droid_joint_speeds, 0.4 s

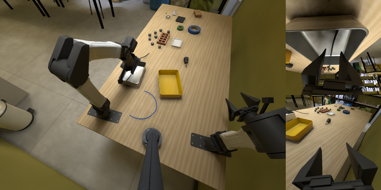R joints -60 -16 151 40 20 77, 291 -353 134, 83 44 -34, 54 -79 30, 75. L joints 13 -4 127 29 95 -3, 368 247 47, 47 -2 -88, 22 97 10, 43. Camera -96 19 628, 47 14 -87, 28 -96 0

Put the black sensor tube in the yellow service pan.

[0.00, 0.00, 0.00, 0.00, 0.00, 0.00, 0.00, -0.06, 0.22, 0.10, -0.39, -0.08, 0.02, 0.43]
